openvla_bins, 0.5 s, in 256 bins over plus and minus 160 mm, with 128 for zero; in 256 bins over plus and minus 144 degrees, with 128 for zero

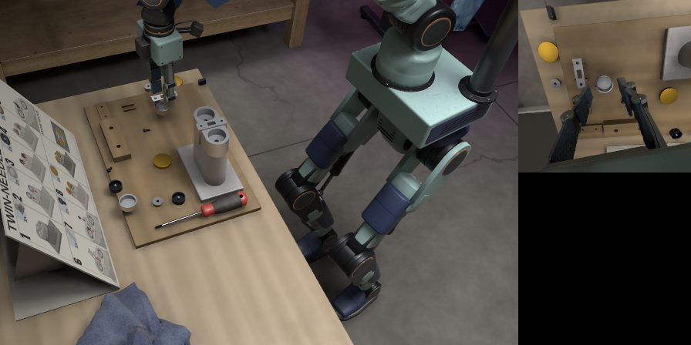R -224 -185 1380, -9 64 77, 57 66 -49, 48. Camera 1851, 9 -63 -77

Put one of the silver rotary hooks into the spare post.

126 133 135 128 128 128 89
